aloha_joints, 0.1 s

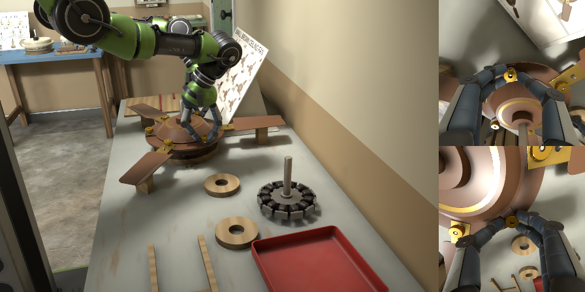R joints -18 17 60 17 -110 29, 473 -64 86, 6 -1 -100, 99 -16 6, 19, tips 0 -21 145, 12 16 147, -12 13 147. L joints -10 1 81 29 -58 126, 488 107 90, -4 5 -100, 58 -81 -6, 17, tips 0 17 145, 12 -17 147, -12 -16 147. Torso joints 833. Base. Camera 312 -995 526, 19 87 -45, 97 -23 -4
[-0.179, 0.021, 1.419, 0.509, -1.018, 2.195, 0.13, 0.000, 0.017, 0.145, 0.012, -0.017, 0.147, -0.012, -0.016, 0.147, -0.317, 0.298, 1.047, 0.299, -1.912, 0.498, 0.15, 0.000, -0.021, 0.145, 0.012, 0.016, 0.147, -0.012, 0.013, 0.147, 0.833, 0.000, 0.000, 0.000]

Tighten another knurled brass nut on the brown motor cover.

[-0.176, 0.020, 1.416, 0.532, -1.029, 2.139, 0.09, 0.000, 0.012, 0.145, 0.012, -0.016, 0.147, -0.012, -0.016, 0.146, -0.271, 0.240, 1.128, 0.512, -1.756, 0.926, 0.00, 0.000, -0.007, 0.140, 0.012, 0.005, 0.142, -0.012, 0.002, 0.142, 0.833, 0.000, 0.000, 0.000]
